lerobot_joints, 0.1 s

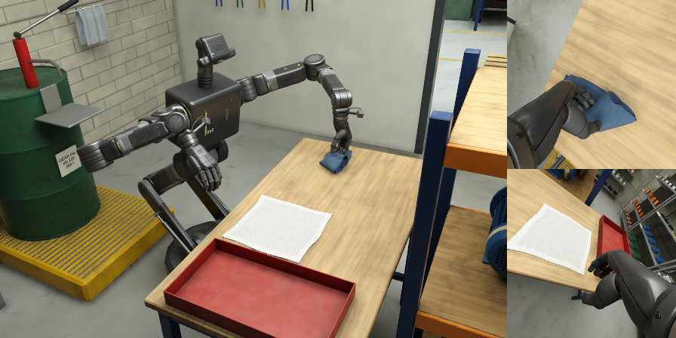R joints 108 85 -73 132 -100 83 -132, 411 -324 163, 0 0 -100, 100 0 0, 45, tips 15 17 124, 21 76 125, 4 77 125, -12 76 122, -28 79 109. L joints 122 56 -115 97 101 -82 118, 507 282 56, -10 -59 -80, -13 -79 60, 35, tips 15 -22 124, 21 -72 125, 4 -72 125, -12 -70 121, -28 -73 109. Torso joints 177. Base. Camera 1431 -1144 953, -61 62 -50, 73 68 -5
{"right_j1.pos": 107.8, "right_j2.pos": 84.5, "right_j3.pos": -73.1, "right_j4.pos": 132.0, "right_j5.pos": -100.0, "right_j6.pos": 82.8, "right_j7.pos": -132.3, "right_grip.pos": 47, "right_thumb_x.pos": 14.8, "right_thumb_y.pos": 17.0, "right_thumb_z.pos": 124.3, "right_index_x.pos": 21.0, "right_index_y.pos": 76.2, "right_index_z.pos": 125.0, "right_middle_x.pos": 3.7, "right_middle_y.pos": 77.1, "right_middle_z.pos": 124.8, "right_ring_x.pos": -12.5, "right_ring_y.pos": 76.4, "right_ring_z.pos": 121.9, "right_little_x.pos": -27.5, "right_little_y.pos": 78.7, "right_little_z.pos": 109.3, "left_j1.pos": 121.6, "left_j2.pos": 55.9, "left_j3.pos": -115.2, "left_j4.pos": 96.8, "left_j5.pos": 101.1, "left_j6.pos": -81.9, "left_j7.pos": 117.8, "left_grip.pos": 37, "left_thumb_x.pos": 14.8, "left_thumb_y.pos": -21.6, "left_thumb_z.pos": 124.2, "left_index_x.pos": 20.7, "left_index_y.pos": -71.9, "left_index_z.pos": 125.4, "left_middle_x.pos": 3.7, "left_middle_y.pos": -71.8, "left_middle_z.pos": 124.9, "left_ring_x.pos": -12.4, "left_ring_y.pos": -69.6, "left_ring_z.pos": 121.4, "left_little_x.pos": -27.6, "left_little_y.pos": -72.6, "left_little_z.pos": 109.2, "t1.pos": 177.5, "forward.pos": 0.0, "left.pos": 0.0, "turn_left.pos": 0.0}

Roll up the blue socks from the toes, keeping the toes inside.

{"right_j1.pos": 107.9, "right_j2.pos": 84.5, "right_j3.pos": -73.0, "right_j4.pos": 132.0, "right_j5.pos": -100.0, "right_j6.pos": 82.9, "right_j7.pos": -132.3, "right_grip.pos": 47, "right_thumb_x.pos": 14.7, "right_thumb_y.pos": 17.1, "right_thumb_z.pos": 124.3, "right_index_x.pos": 21.1, "right_index_y.pos": 75.4, "right_index_z.pos": 125.0, "right_middle_x.pos": 3.7, "right_middle_y.pos": 77.0, "right_middle_z.pos": 124.8, "right_ring_x.pos": -12.5, "right_ring_y.pos": 76.5, "right_ring_z.pos": 121.9, "right_little_x.pos": -27.5, "right_little_y.pos": 78.9, "right_little_z.pos": 109.3, "left_j1.pos": 123.2, "left_j2.pos": 55.9, "left_j3.pos": -116.6, "left_j4.pos": 96.5, "left_j5.pos": 101.7, "left_j6.pos": -81.9, "left_j7.pos": 117.1, "left_grip.pos": 37, "left_thumb_x.pos": 15.1, "left_thumb_y.pos": -21.5, "left_thumb_z.pos": 124.3, "left_index_x.pos": 20.8, "left_index_y.pos": -72.7, "left_index_z.pos": 125.5, "left_middle_x.pos": 3.7, "left_middle_y.pos": -72.4, "left_middle_z.pos": 124.8, "left_ring_x.pos": -12.7, "left_ring_y.pos": -72.1, "left_ring_z.pos": 121.6, "left_little_x.pos": -27.3, "left_little_y.pos": -74.8, "left_little_z.pos": 109.0, "t1.pos": 177.2, "forward.pos": 0.1, "left.pos": 0.0, "turn_left.pos": 0.0}
